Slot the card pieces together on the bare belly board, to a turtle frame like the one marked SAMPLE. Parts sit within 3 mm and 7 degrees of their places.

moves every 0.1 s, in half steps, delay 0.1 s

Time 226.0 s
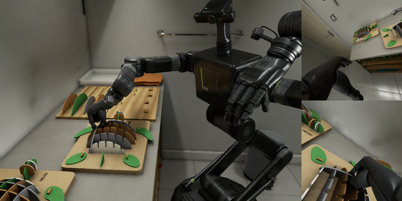C522 R444620473494600500402494519000t515539625i517555626m506544568r490541561l478540555e479575548 L557562385500600500590500543096t515512623i521394624m504394625r487393622l472396602e637565401

R501500502t500498500i500502500
R500496503t500498500i500502500
R501490504t500497500i499503500
R501468504t500492500i499508500m500500502r500500502l500500502
R499446508t500492500r500499503l500499502
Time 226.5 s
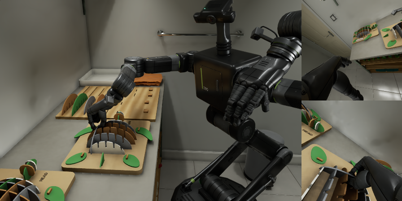C522 R444620473494600500402494519000t515537625i516557626m507544568r490541561l478540555e479575548 L557562385500600500590500543096t515512623i521394624m504394625r487393622l472396602e637565401

R489438535m500500502l501499503e491466529
R479450570m500500502r500500502l501499503e483472562
R469472600m500500502r500500502e478486591
R466488612m500500502r500500502e481498603
R465500618501500502500m500500502e487504607
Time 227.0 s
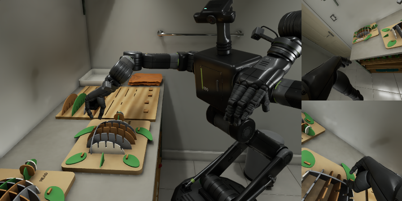C522 R440609484494600500402494519010t515529625i515564626m507544571r490540565l479539559e476569559 L557561385500600500590500543096t515512623i521394624m504394625r487393622l472396602e637565401

R465500618e495504611
R467502616e501506606
R465500618m500499501e508506606
R465500618500498500500e514506604
R465500618e521506599
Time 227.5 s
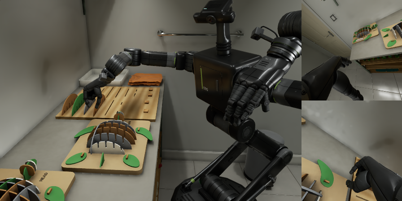C522 R431610513493600500402493519010t515529625i515564626m507544573r490540566l479539559e474570586 L557562385500600500590500543096t515512623i521394624m504394625r487393622l472396602e637565401

R465502618e527506597
R465500618501500502500e531502589
R465502618
R465500618
R464502613
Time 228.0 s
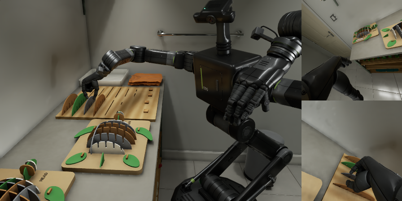C522 R421611544492600501402492518010t515529625i515564626m507543574r490540566l479539559e483572614 L557562385500600500590500543096t515512623i521394624m504394625r487393622l472396602e637565401

R468506608501500502500
R476520582
R487532549
R495528521
R499512508
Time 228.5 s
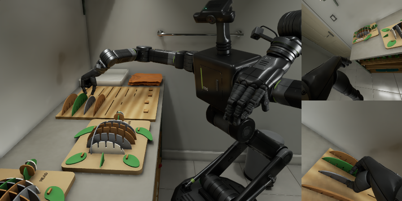C522 R415614564492600501402492518010t515529625i515564626m507543574r490540566l479539559e489575624 L557561385500600500590500543096t515512623i521394624m504394625r487393622l472396602e637565401

hold
hold
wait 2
R502498499
hold
R502498499
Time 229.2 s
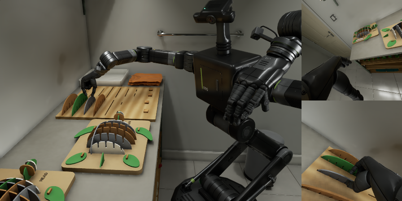C522 R415616564492600501402492518010t515529625i515564626m507543574r490540566l479539559e489575624 L557561385500600500590500543096t515512623i521394624m504394625r487393622l472396602e637565401

hold
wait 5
R498510501500498500500t500507500i500493500
R498524501
R500532503t501507499i501492499
R501530502t500506499i501492499e502502503
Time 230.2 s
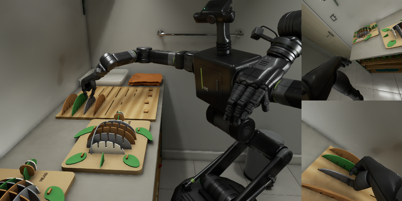C522 R415619564492600501402492517001t515534625i516559626m507543574r490540566l479539559e489576624 L557562385500600500590500543096t515512623i521394624m504394625r487393622l472396602e637565401

R501522502t500505500
R501514502i501495500
Rt500501499i500497499
Rt501503498i501496498m500500498r500500498l500501498
Rt501505498i501495498m500500497r500500497
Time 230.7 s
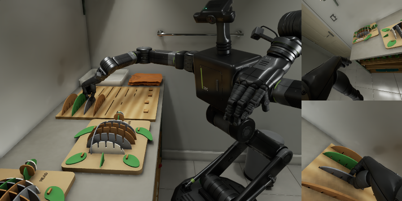C522 R415623564492600501402492517000t515537625i516553626m507543574r490540566l479539559e489577624 L557562385500600500590500543096t515512623i521394624m504394625r487393622l472396602e637565401

Rt501508499i501495499m500500497l500500497
Rm500500497r500500497l500500498
R500496500
R500474500
R502446499
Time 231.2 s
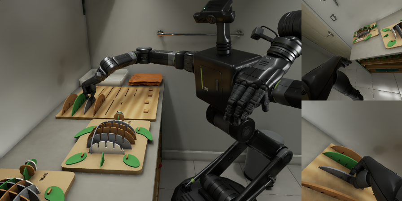C522 R415623564492600501402492517000t515538625i517553626m507543570r490540562l478540556e489577624 L557562385500600500590500543096t515512623i521394624m504394625r487393622l472396602e637565401

R509414488
R520402473t501506498m500501499r500501499l501501499
R535412447
R549434424e476470461
R557460409e473474453
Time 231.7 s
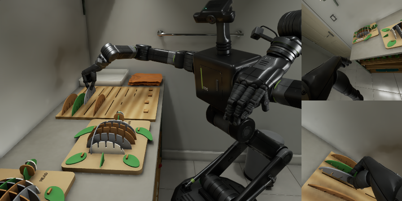C522 R420603555492600501402492517000t515538625i517553626m507544569r490541561l479540555e486571619 L557561385500600500590500543096t515512623i521394624m504394625r487393622l472396602e637565401

R562476402e469480441
R565486400e467486432
R567488399e468486426
R566488397e470486418
R565488400e474482415
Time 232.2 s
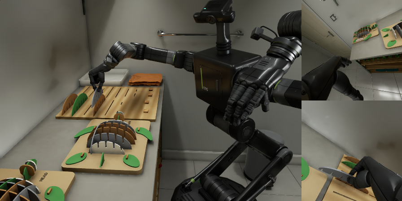C522 R435599532492600501402491517000t515538625i517553626m507544569r490541561l479540555e480567606 L557562385500600500590500543096t515512623i521394624m504394625r487393622l472396602e637565401

R564488401e479480411
R565488400e487462408
R564488401e498436407
R565486400e511418403
R565486403e518422400
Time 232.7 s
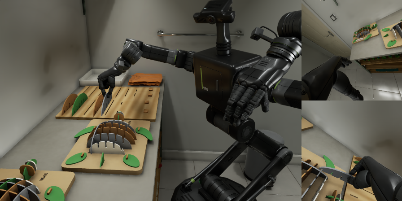C522 R451597507492600502402492517000t515538625i517553626m507544569r490541561l479541555e476559584 L557562385500600500590500543096t515512623i521394624m504394625r487393622l472396602e637565401

R565486403t502507498e524442398
R565486400e530450396
R564490401e533466396
R562500405e534482398
R556520417
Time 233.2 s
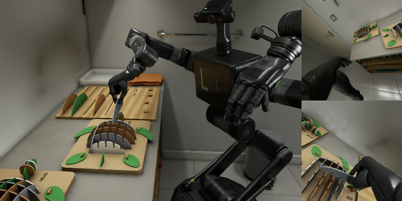C522 R466594482492600502402492517000t515538625i517553626m507544569r490541561l479541555e482544558 L557561385500600500590500543096t515512623i521394624m504394625r487393622l472396602e637565401

R537538443
R521546472
R508536494
hold
hold
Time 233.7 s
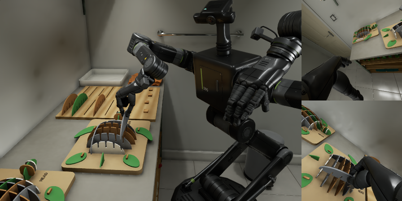C522 R473603471492600502402492517000t515538625i517553626m507544569r490541561l479541555e486548544 L557562385500600500590500543096t515512623i521394624m504394625r487393622l472396602e637565401

R501498502
hold
R501498502
hold
hold
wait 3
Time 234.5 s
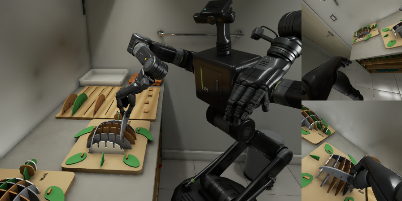C522 R473603471492600501402492517000t515538625i517553626m507544569r490541561l479541555e486548544 L557562385500600500590500543096t515512623i521394624m504394625r487393622l472396602e637565401

R501496504
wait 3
R497502502499500498500
R494508502499500496500
R494514502
R500516503
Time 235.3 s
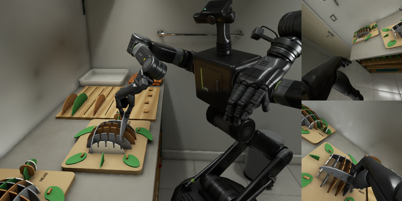C522 R473604471494600501402494517000t515538625i517553626m507544569r490541561l479540555e485549544 L557562385500600500590500543096t515512623i521394624m504394625r487393622l472396602e637565401

R501522502
R501526502
R500528503
R501526504
R501526504e499508498
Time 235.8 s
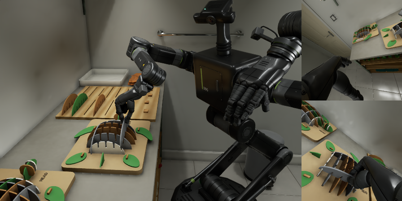C522 R472610471494600501402494517000t515538625i517553626m507544569r490541561l479540555e484552544 L557562385500600500590500543096t515512623i521394624m504394625r487393622l472396602e637565401

R501526502
R501522502
R501524502
R500526503
R501528502
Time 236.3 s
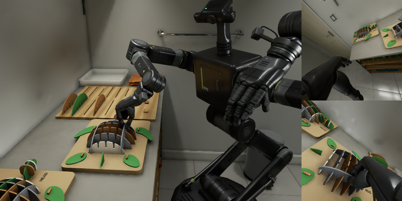C522 R472617471494600501402494517000t515538625i517553626m507544569r490541561l479541555e484555543 L557562385500600500590500543096t515512623i521394624m504394625r487393622l472396602e637565401

R501518502
hold
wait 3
Rt501503499i500497499
R501502504t500499500i500499500
R501500504i500501500
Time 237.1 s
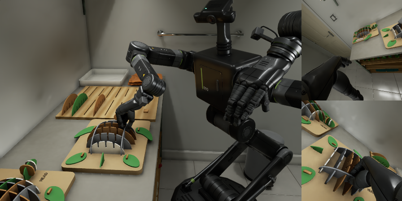C522 R472620471494600501402494517000t515538625i517553626m507544569r490541561l479541555e483557542 L557562385500600500590500543096t515512623i521394624m504394625r487393622l472396602e637565401

Rt500498500i500502500
R501496502t500498500i500503500
R501492502t500498500i499506501
R501470502t500492499i498516500m500500502r500500502l500500502
R500448507t500492499i498517498m500499504
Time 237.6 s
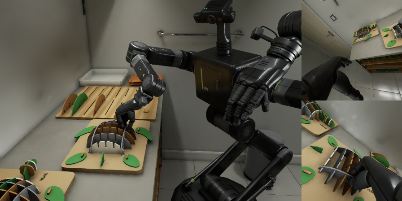C522 R472620471494600501402494517000t515535625i517553626m507544569r490541561l479541555e483557543 L557562385500600500590500543096t515512623i521394624m504394625r487393622l472396602e637565401

R488440531t500495499i499511498m500499504e497466530
R474448559i500502499m500500502r500500502l500500502e488464558
R460468584m500500502r500500502e478476585
R453484602i500497500r500500502e476488599
R451498608500500500500r500500502l500499501e479500603
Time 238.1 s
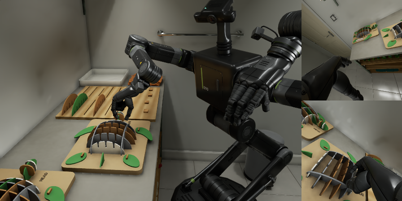C522 R467609483494600501402494517011t515528624i515566625m507543573r490541564l478540558e480550559 L557562385500600500590500543096t515512623i521394624m504394625r487393622l472396602e637565401

R449496610500500503500e486498609
R451500608r500499501e492504610
R451498608l501499501e499506610
R451498608e506510610
R451498608e514510607
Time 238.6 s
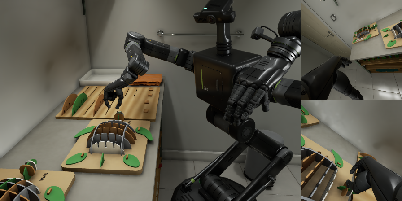C522 R455609507493600501402493517011t515528624i515565625m507543574r490540566l478539559e478551581 L557562385500600500590500543096t515512623i521394624m504394625r487393622l472396602e637565401

R451498608
R449498610
R449498610501500502500
R449498610500500503500e538518596
R449498610
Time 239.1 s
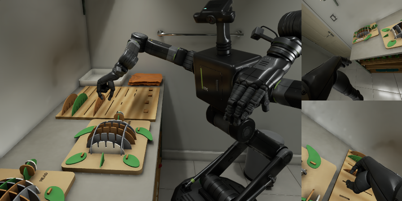C522 R442609533493600501402493517011t515528624i515565625m507543574r490540566l479539560e483555607 L557562385500600500590500543096t515512623i521394624m504394625r487393622l472396602e637565401

R451498608
R453500604
R457504596
R471520566
R485532533
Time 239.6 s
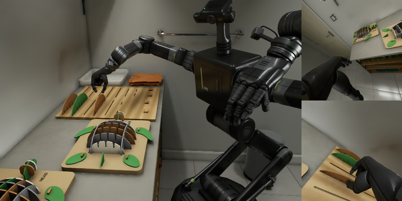C522 R430609559492600500402492517011t515528624i515565625m507543574r490540566l479539560e493562627 L557561385500600500590500543096t515512623i521394624m504394625r487393622l472396602e637565401

R495526511
hold
hold
hold
hold
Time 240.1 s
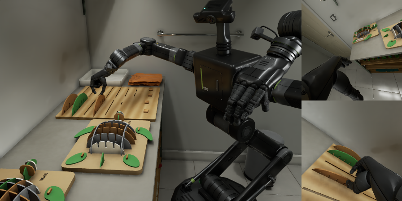C522 R428614563492600501402492517011t515528624i515565625m507543574r490540566l479539560e494564629 L557561385500600500590500543096t515512623i521394624m504394625r487393622l472396602e637565401

hold
R499500498
hold
hold
R501498502
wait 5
R503510500t500504500i500496500e499496498
R504524502501502502500
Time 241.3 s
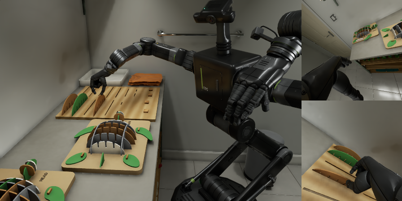C522 R428615563492600501402492517010t515529624i515565625m507543574r490540566l479539560e494564629 L557561385500600500590500543096t515512623i521394624m504394625r487393622l472396602e637565401

R504530502
R504530502t500503500i501496500
R501520502t500503500
R501512502i501496500
R501504502t500503500i500496500
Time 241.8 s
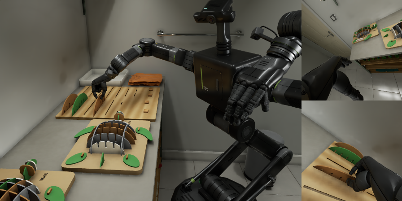C522 R428621563491600501402491518001t515534624i516559625m507543574r490540566l479539560e493565629 L557562385500600500590500543096t515512623i521394624m504394625r487393622l472396602e637565401

R501502502t500503500i500496500
Rt500503500i500496500
Rt499503500i500496500
Rt499503500i500496500
R500494500t500501500i500499500
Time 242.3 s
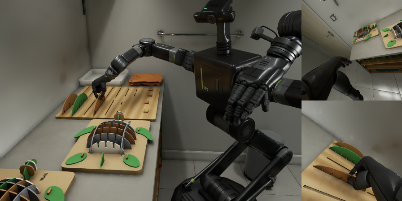C522 R428621563491600501402491518000t515537624i516554626m507543574r490540566l479539560e493566629 L557561385500600500590500543096t515512623i521394624m504394625r487393622l472396602e637565401

R500474500t501503499i501496498m500500498r500500498l500501498
R502450496m500500497r500500497l500500498
R509434471t501506499i501494499m500500497l500500497
R517436438t500505499m500500497r500500497l500500498e476462458
R522450409m500500497r500501498l500501498e461458434
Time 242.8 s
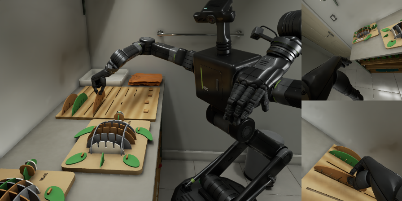C522 R430610557491600501402491518000t515538625i516553626m507543571r490540563l479539557e491561625 L557561385500600500590500543096t515512623i521394624m504394625r487393622l472396602e637565401

R526464394r500501498e457458418
R529476387e456466410
R529476387e463464406
R529476387
R529478387
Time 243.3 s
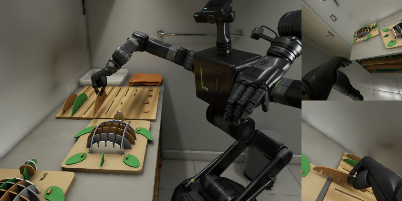C522 R436604533491600501402491518000t515537625i517553626m507543568r490541561l478540556e483554608 L557562385500600500590500543096t515512623i521394624m504394625r487393622l472396602e637565401

R529476387
R529476387e488474392
R529476387
R529476387
R530476389
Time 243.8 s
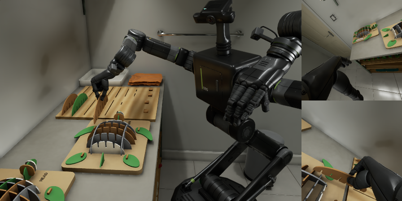C522 R443599504491600502402491518000t515537625i517553626m507543568r490541561l478540556e479548581 L557562385500600500590500543096t515512623i521394624m504394625r487393622l472396602e636565401

R528476390e514490388
R528476393e522490392
R525482399e527494395
R520502423
R513522453
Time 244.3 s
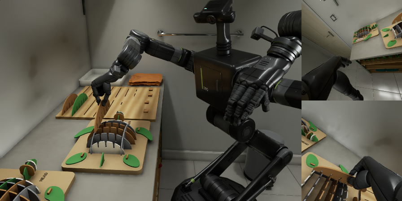C522 R449594477491600502402491518000t515537625i517553626m507543568r490541561l478540556e483546554 L557562385500600500590500543096t515512623i521394624m504394625r487393622l472396602e637565401

R506522481
hold
hold
hold
Rt501505498i500496498l500500499
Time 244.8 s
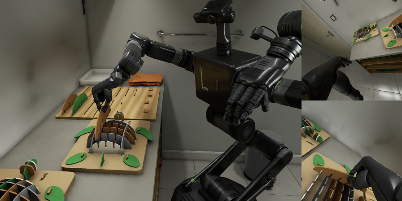C522 R450598473491600501402491518000t515537625i517553626m507543568r490541561l478540556e484548547 L557562385500600500590500543096t515512623i521394624m504394625r487393622l472396602e637565401

hold
hold
R499498506
hold
Ri500499499
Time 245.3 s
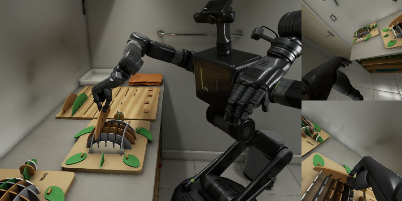C522 R450598473491600501402491518000t515536625i517550625m507543568r490541561l478540555e484548548 L557562385500600500590500543096t515512623i521394624m504394625r487393622l472396602e637565401

R502496503
hold
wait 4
R500502503495500496500
R498506504489502495500
R498512507
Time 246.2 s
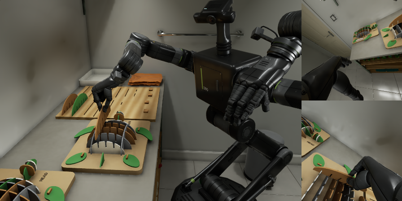C522 R450598473493600498402493518000t515536625i517550625m507543568r490541561l478540555e483549549 L557562385500600500590500543096t515512623i521394624m504394625r487393622l472396602e637565401

R499516506
R501524504
R501528502
R501532502
R501534502
